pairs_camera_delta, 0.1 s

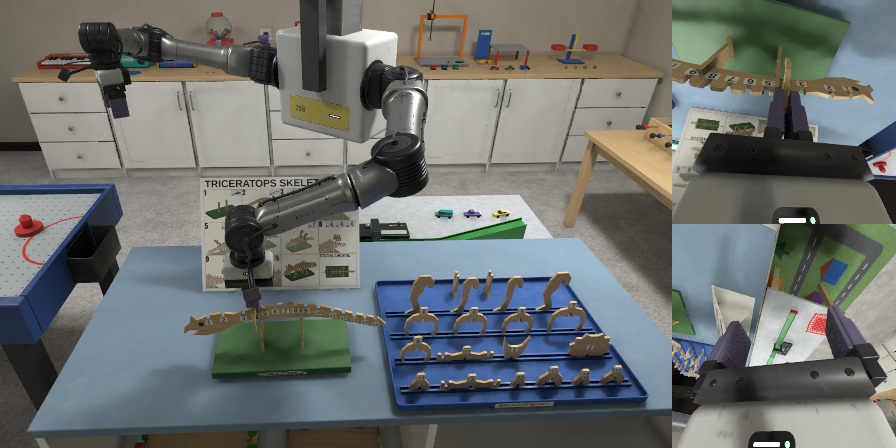R -581 -310 1221, 0 85 53, -53 -45 72, 94. L -175 156 969, 0 84 54, -100 4 -6, 5. Base. Camera 813, 0 -84 -53

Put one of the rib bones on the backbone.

L: position x=+0 y=+5 z=+3 grip=-5 | base forward=+0 left=+0 turn_left=+0.0
